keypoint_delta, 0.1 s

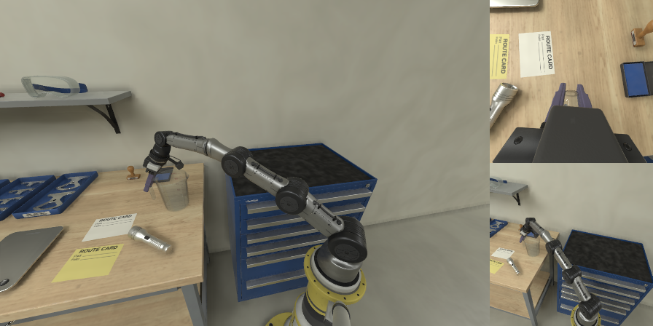R -399 437 594, -48 88 -1, -3 0 100, 22. Camera 534, 0 48 88, 100 0 0

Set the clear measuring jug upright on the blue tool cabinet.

R502497501499499523501499479
